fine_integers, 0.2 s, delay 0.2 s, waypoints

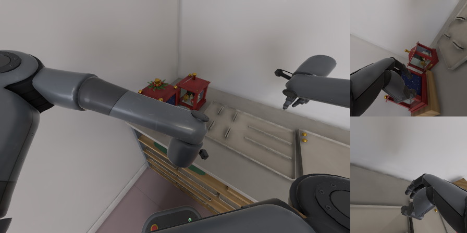R 443 -620 157, -4 -5 -100, 28 -96 3, 32, tips 17 22 124, 26 71 125, 6 71 125, -13 40 67. L 457 -85 146, 61 21 -76, -74 48 -46, 17, tips 17 -23 124, 25 -69 125, 6 -44 75, -13 -40 67. Base. Camera 129 -15 516, 68 -13 -72, -18 -98 0
44335,-62015,15732,30706,4294,-750,3219,1670,2242,12362,2573,7116,12464,560,7107,12473,-1311,4031,6675,45657,-8542,14576,-13077,20685,-2061,1668,1698,-2309,12376,2550,-6874,12471,560,-4379,7519,-1312,-4039,6680,0,0,0

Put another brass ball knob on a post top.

36863,-68775,13862,31026,891,-542,3255,1677,2218,12365,2538,7150,12461,560,7114,12470,-1325,3981,6619,45603,-8515,14563,-13035,20692,-2017,1660,1706,-2314,12298,2533,-6893,12474,560,-4380,7530,-1315,-3971,6639,-3,-1,4
